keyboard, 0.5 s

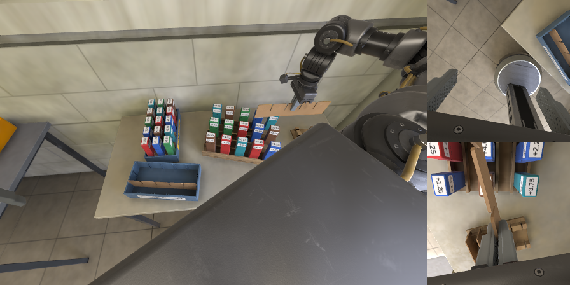R 340 515 511, 1 100 1, -7 -1 100, 3. L -488 381 55, 0 100 0, 82 0 57, 110. Base. Head -35 57. Camera 1619, 0 84 54, 100 0 0

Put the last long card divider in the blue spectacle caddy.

R> a130 r4 s49 e2 x3
